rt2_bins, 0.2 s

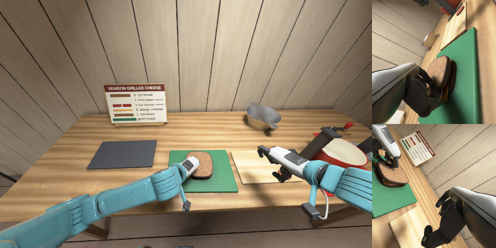R 413 -241 152, 32 0 -95, 82 50 28, 34, tips 15 13 110, 15 81 111, 6 44 74. L 417 35 43, 32 11 -94, -79 58 -20, 0, tips 18 -38 105, 19 -58 107, 6 -44 67. Base. Camera 138 12 553, 75 10 -66, 14 -99 0

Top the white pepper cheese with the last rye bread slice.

0 128 128 128 128 128 128 165 128 128 128 128 128 128 128 128 128 128 128 128 128 128 128 218 129 132 129 128 124 128 128 128 131 128 128 128
